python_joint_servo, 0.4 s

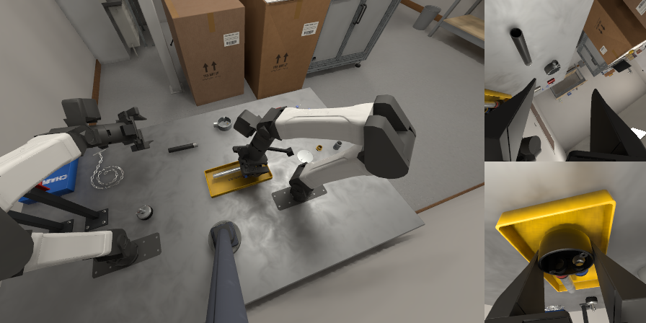R joints 37 -23 143 47 74 -50, 199 -176 29, 0 35 -94, -100 1 0, 64. L joints 10 -11 129 17 50 -83, 416 158 135, 42 -73 -54, 76 -4 65, 75. Camera -96 -22 630, 48 -17 -86, -33 -94 0
right.servo_j([0.645, -0.404, 2.504, 0.816, 1.286, -0.881])
right.gripper.move(0.064)
left.servo_j([0.182, -0.190, 2.245, 0.297, 0.877, -1.444])
left.gripper.move(0.075)

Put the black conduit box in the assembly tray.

right.servo_j([0.645, -0.387, 2.541, 0.754, 1.280, -0.881])
right.gripper.move(0.054)
